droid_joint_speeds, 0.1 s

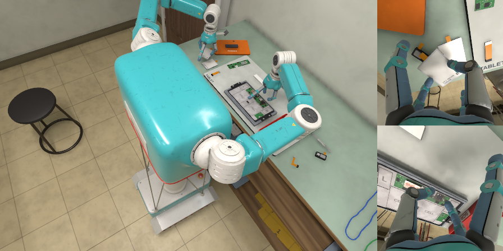R joints 83 19 -67 69 -100 93 -12, 506 -22 64, 0 -2 -100, -22 -98 2, 30, tips 0 -22 123, 96 0 108, 0 22 123, -94 0 110. L joints 63 82 -65 115 -90 81 -16, 408 370 65, -1 0 -100, 45 -89 -1, 43, tips 0 27 123, 75 0 122, 0 -29 123, -79 0 121. Torso joints 401. Base. Camera -171 -426 889, 27 44 -85, 88 -48 3

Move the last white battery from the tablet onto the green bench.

[0.12, -0.32, -0.06, -0.16, 0.02, -0.02, -0.43, 0.76, 0.000, 0.000, 0.000, 0.000, 0.000, 0.000, 0.000, 0.000, 0.000, 0.000, 0.000, 0.000, -0.11, 0.45, -0.13, -0.31, 0.17, -0.24, -0.52, 0.77, 0.000, 0.000, 0.000, 0.000, 0.000, 0.000, 0.000, 0.000, 0.000, 0.000, 0.000, 0.000, 0.002, 0.000, 0.000, 0.00]
